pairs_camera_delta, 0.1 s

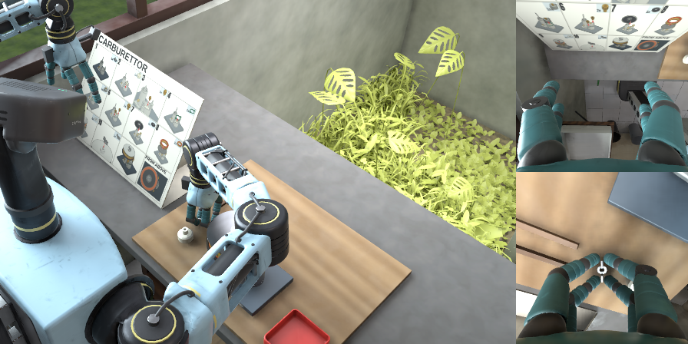R -126 115 1358, -3 73 69, -35 64 -69, 4, tips 19 -10 130, 19 10 131, -19 10 131, -19 -10 131. L -426 -192 1306, -4 72 69, 73 49 -48, 112, tips 19 66 131, 19 -66 131, -19 -66 131, -19 66 131. Base. Camera 1054, 4 -72 -69

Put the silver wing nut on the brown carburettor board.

R: position x=+0 y=+0 z=+0 grip=+5 thumb thumb_x=+0 thumb_y=-2 thumb_z=+0 index index_x=+0 index_y=+2 index_z=+0 middle middle_x=+0 middle_y=+4 middle_z=+0 ring ring_x=+0 ring_y=-4 ring_z=+0 | L: position x=+0 y=+0 z=+0 rotation rx=+0.1 ry=+0.0 rz=+0.0 | base forward=+0 left=+0 turn_left=+0.0
